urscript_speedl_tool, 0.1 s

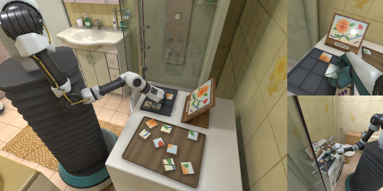R 68 638 693, 13 92 38, 94 0 -34, 28, tips 16 17 124, 15 75 125, 6 45 63, -10 43 56, -22 42 51. Base. Camera 674, -2 66 75, 100 4 0

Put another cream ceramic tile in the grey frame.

speedl(in_tool([-0.011, 0.002, 0.033, 0.00, 0.00, 0.00]), a=5)
rq_move(222)
set_thumb([0.000, 0.000, 0.000])
set_index([0.000, 0.000, 0.000])
set_middle([0.000, 0.000, 0.000])
set_ring([0.000, 0.000, 0.000])
set_little([0.000, 0.000, 0.000])
set_base([0.000, 0.000, 0.00])
